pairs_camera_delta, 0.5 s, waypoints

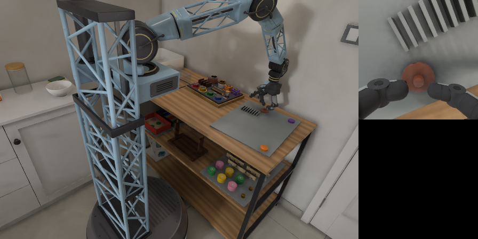R 544 -81 1390, -5 83 56, -29 -55 79, 24, tips 0 -25 158, 30 125 157, 0 22 160, -30 119 162. Base. Camera 1499, 5 -83 -55

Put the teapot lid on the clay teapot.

position x=+0 y=+19 z=+12 thumb thumb_x=+0 thumb_y=+0 thumb_z=+0 index index_x=+0 index_y=-1 index_z=+1 middle middle_x=+0 middle_y=+0 middle_z=+0 ring ring_x=+0 ring_y=+5 ring_z=-5 | base forward=+0 left=+0 turn_left=+0.0
